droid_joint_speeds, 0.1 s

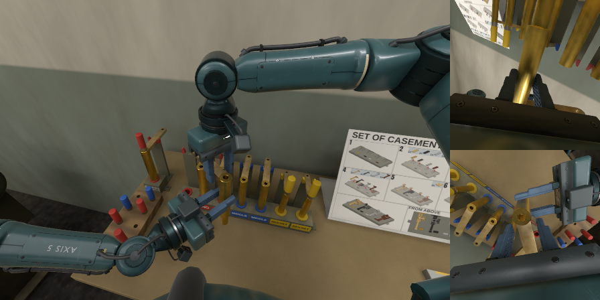R joints 108 24 -99 105 107 -85 49, 403 -48 273, -2 1 -100, -49 87 2, 40. L joints 71 37 -115 124 -57 -40 119, 382 -58 210, 50 -86 -2, 86 50 0, 28. Torso joints 488. Base. Camera 114 -14 576, 76 -12 -64, -16 -99 0

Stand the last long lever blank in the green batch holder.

[0.05, -0.02, -0.15, 0.02, 0.02, 0.14, -0.01, 1.00, 0.01, 0.00, 0.00, 0.01, 0.02, 0.00, -0.01, 1.00, -0.005, 0.000, 0.000, 0.00]
